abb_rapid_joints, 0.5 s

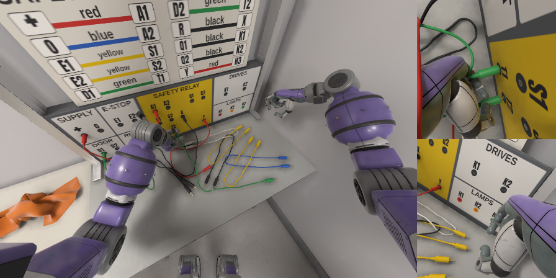R joints 59 37 -14 75 73 -76 -29, 581 -266 969, -1 25 -97, 81 57 14, 11, tips 17 28 107, 17 66 108, 6 43 74, -10 40 66. L joints 33 13 -13 104 17 -83 155, 543 140 875, 76 -50 -42, 21 -42 88, 1, tips 16 -34 107, 18 -56 110, 7 -45 63, -10 -43 56. Torso joints 478. Base. Head 0 52. Camera 136 0 1361, 62 0 -79, 0 -100 0
T_ROB_R: MoveAbsJ [58.7,37.1,-13.5,75.4,72.6,-76.0,-28.9], vmax, fine, tool0;
T_ROB_R: g_MoveTo 11.4;
T_ROB_R: Set_thumb [17.3,28.2,106.7];
T_ROB_R: Set_index [17.4,66.0,107.7];
T_ROB_R: Set_middle [6.5,43.2,74.2];
T_ROB_R: Set_ring [-10.1,40.1,65.8];
T_ROB_L: MoveAbsJ [32.8,13.0,-13.2,104.4,16.8,-83.3,155.2], vmax, fine, tool0;
T_ROB_L: g_MoveTo 1.1;
T_ROB_L: Set_thumb [15.9,-34.4,106.8];
T_ROB_L: Set_index [18.4,-56.0,109.8];
T_ROB_L: Set_middle [6.7,-45.2,62.5];
T_ROB_L: Set_ring [-9.9,-43.4,55.6];
Set_torso [478.3];
Set_base [0.0,0.0,0.0];
Set_head [0.0,52.0];

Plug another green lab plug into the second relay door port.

T_ROB_R: MoveAbsJ [59.1,36.8,-13.8,74.7,72.4,-75.9,-29.1], vmax, fine, tool0;
T_ROB_R: Set_index [17.3,65.9,107.6];
T_ROB_R: Set_middle [6.5,43.3,74.4];
T_ROB_R: Set_ring [-10.1,40.4,65.7];
T_ROB_L: MoveAbsJ [35.2,13.1,-12.6,100.9,17.8,-82.3,153.7], vmax, fine, tool0;
T_ROB_L: g_MoveTo 0.0;
T_ROB_L: Set_thumb [20.3,-56.1,93.0];
T_ROB_L: Set_index [23.4,-34.4,93.2];
T_ROB_L: Set_middle [6.7,-45.1,62.6];
T_ROB_L: Set_ring [-9.9,-43.4,55.7];
Set_base [0.1,0.0,0.0];
